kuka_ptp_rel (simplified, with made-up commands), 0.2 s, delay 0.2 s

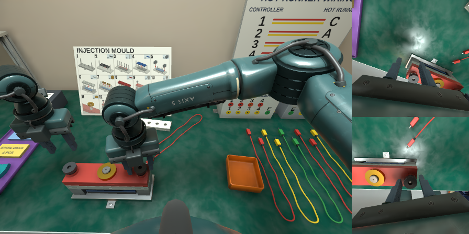R joints 96 -2 -102 95 -85 78 -98, 346 95 127, 0 -1 -100, 24 -97 1, 44. L joints 111 69 -119 115 -87 79 -125, 400 322 143, 0 1 -100, 19 -98 -1, 46. Torso joints 374. Base. Head 0 43. Camera 112 0 527, 73 0 -68, 0 -100 0

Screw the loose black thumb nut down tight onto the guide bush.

R: PTP_REL {A1 -0.73, A2 0.02, A3 0.61, A4 -0.18, A5 -0.51, A6 0.84, A7 -23.76}
